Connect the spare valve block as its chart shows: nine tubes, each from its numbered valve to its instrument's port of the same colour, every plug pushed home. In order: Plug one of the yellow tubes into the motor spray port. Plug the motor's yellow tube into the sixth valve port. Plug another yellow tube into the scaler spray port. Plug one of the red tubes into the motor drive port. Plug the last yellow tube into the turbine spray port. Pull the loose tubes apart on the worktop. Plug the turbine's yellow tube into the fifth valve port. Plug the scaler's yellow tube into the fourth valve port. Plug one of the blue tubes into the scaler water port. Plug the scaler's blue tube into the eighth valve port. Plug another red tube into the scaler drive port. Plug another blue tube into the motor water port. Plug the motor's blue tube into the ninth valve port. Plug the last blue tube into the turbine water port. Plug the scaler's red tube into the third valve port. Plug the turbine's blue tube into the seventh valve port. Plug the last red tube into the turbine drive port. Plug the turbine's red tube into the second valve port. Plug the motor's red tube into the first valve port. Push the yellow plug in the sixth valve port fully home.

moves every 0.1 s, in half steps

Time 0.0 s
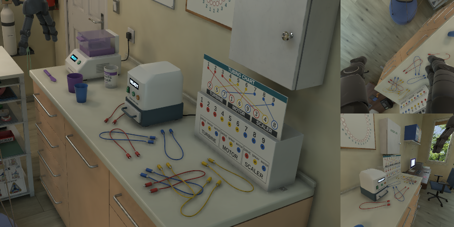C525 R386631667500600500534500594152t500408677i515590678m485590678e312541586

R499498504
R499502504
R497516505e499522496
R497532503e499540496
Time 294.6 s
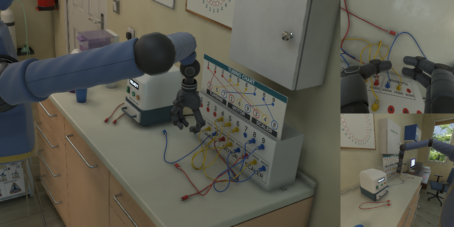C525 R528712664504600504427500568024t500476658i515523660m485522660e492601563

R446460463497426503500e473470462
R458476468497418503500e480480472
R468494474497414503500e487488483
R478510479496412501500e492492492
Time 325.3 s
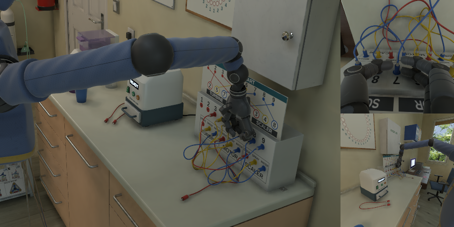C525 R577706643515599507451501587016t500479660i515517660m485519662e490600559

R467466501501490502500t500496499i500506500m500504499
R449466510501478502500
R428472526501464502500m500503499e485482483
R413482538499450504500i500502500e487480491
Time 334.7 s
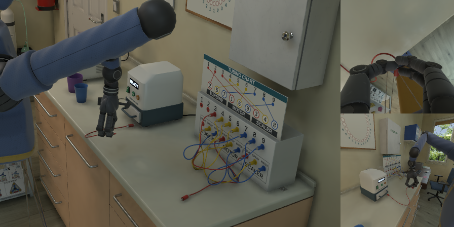C525 R451728671494599490476489404000t500490659i515504659m485514660e492586593

R551496420499536498500e486520367
R551496422499534498500e480520373
R555494423499536498500e473524373
R556494424499536498500e469524378
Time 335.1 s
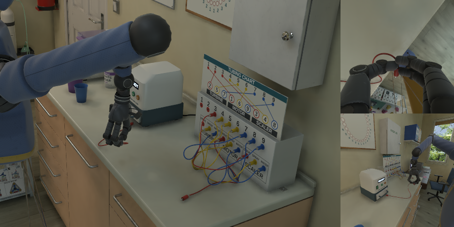C525 R463727653492599493450490414000t500490659i515504659m485514660e488590565

R558494424499536498500e463528381
R557494426499536498500e461528388
R556494424499536498500e456530394
R558494424499534498500e455532403
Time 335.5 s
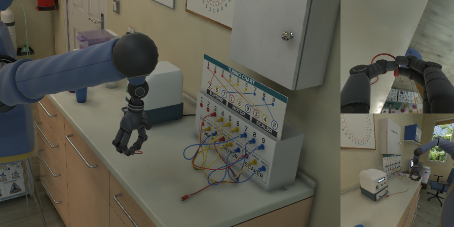C525 R476727635491600497428491431000t500490659i515504659m485514660e479596540

R560494423499536498500e454534407
R558494426499536496500e454534417
R558494426499536496500e454536421
R557494426499536496500e453534428
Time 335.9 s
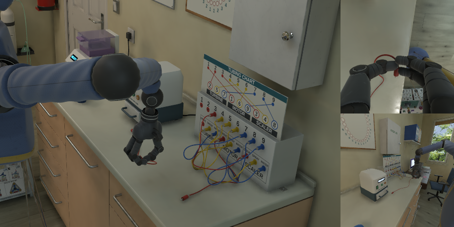C525 R489726618491600501412492453000t500489659i515504659m485514660e468604520

R556492431499536496500
R550486455499536496500
R542480480497538497500
R530472519497538497500
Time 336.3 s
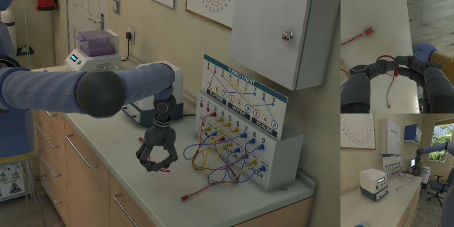C525 R501724607493600503402494480000t500489659i515504659m485513660e462609511

R520466550499536498500e519474530
R512460573499538498500
R507458585499540496500
R506460590499538496500
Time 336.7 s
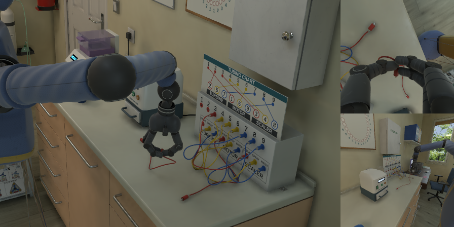C525 R504716622496600504401495509000t500489659i515504658m485513660e468602521

R506462592501538498500e534466565
R509466593501540498500e534470565
R513470592501540498500e536474569
R515476593501538498500e537480573
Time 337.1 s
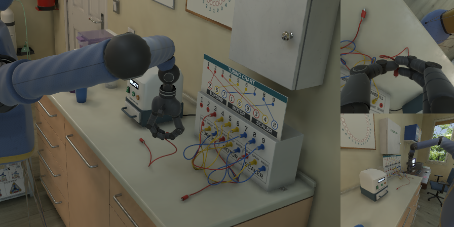C525 R507709642499600505408497538000t500490659i515504658m485513660e476593538

R517482593501536498500e536484577
R521490592501534498500e536492579
R527496592499534498500e540500584
R531506591499532498500e538504587
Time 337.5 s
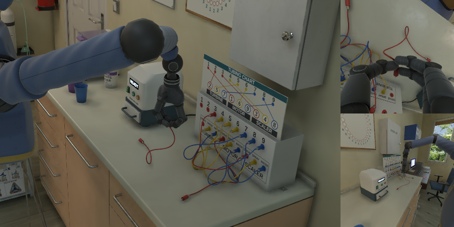C525 R512707663501600504421499562000t500490659i515503658m485513660e485590558

R535516588501530498500e537512583
R538524585501528498500e537518581
R540532578501524498500e534524580
R542538571501522498500e531530576
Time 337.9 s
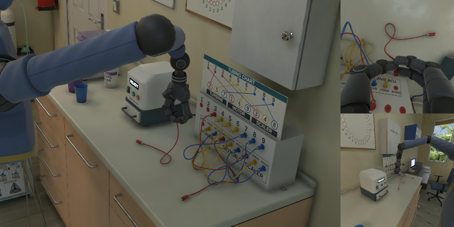C525 R521713681503600503436499577000t500490659i515503658m485513660e492592578

R543540565501518498500
R538536556499514498500
R533532543499510498500
R520518526
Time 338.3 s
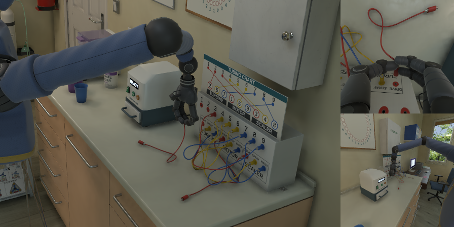C525 R530722694503600502446500584000t500490659i515503658m485513660e498598593

R504504507501502498500
hold
R498494499501500498500
R498496501
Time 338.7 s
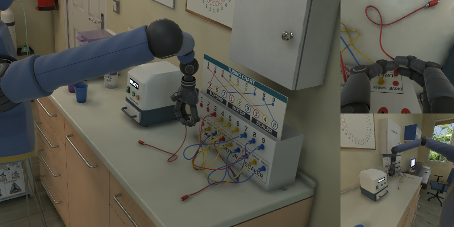C525 R531722695504600503446500584000t500490659i515503658m485513660e498599593

hold
R499500502
R509508510
R521516517
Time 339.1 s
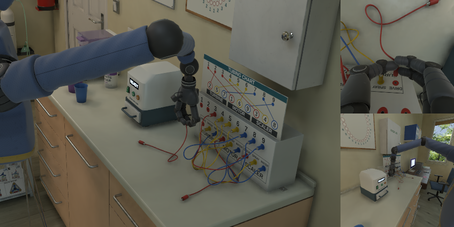C525 R532723695504600503446500584000t500490659i515503658m485513660e498600594

R524518518
R518516514e506512523
R510508508
R504502505
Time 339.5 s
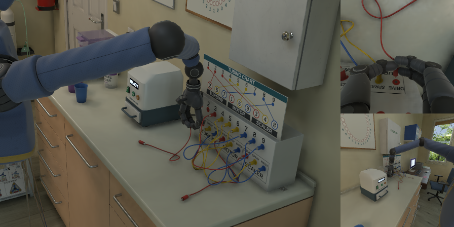C525 R536727698504600503446500584000t500490659i515503658m485513660e499602599

hold
hold
hold
hold
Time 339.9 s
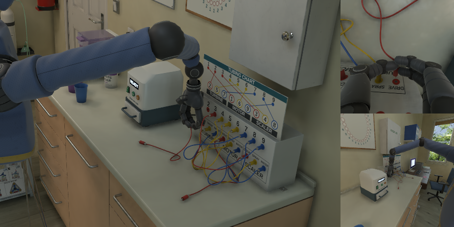C525 R537727698504600503446500584000t500490659i515503658m485513660e499602599

hold
hold
hold
R502498506500498500500
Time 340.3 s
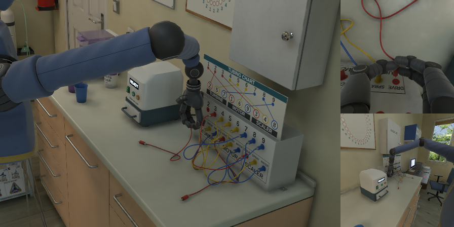C525 R537727698504600503446500584000t500490659i515503658m485513660e499602599

R507498509500492500500
R509500510498490501500
R509500510498490499500
R507500509
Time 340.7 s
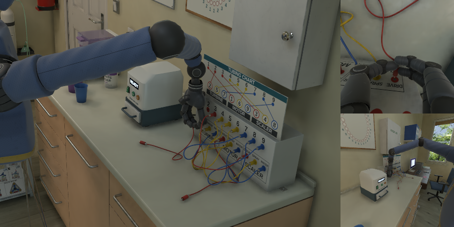C525 R539728700504600503441500581000t500490659i515503658m485513660e500602602

R506498507
R505496505
R505496505
hold
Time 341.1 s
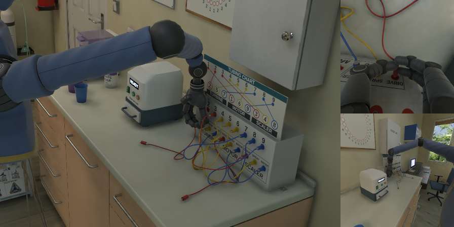C525 R541728701504600503440501580000t500490659i515503658m485513660e500603603

hold
hold
R501496502502500499500
R501496504
R503496503
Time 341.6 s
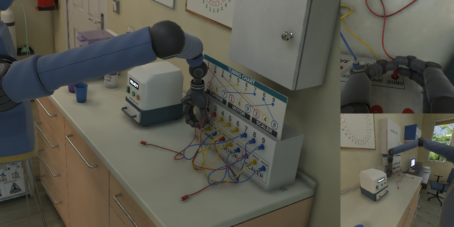C525 R541728701504600503440500580000t500490659i515503658m485513660e500603603

R505496505
R508496508
R511494509
R511494509
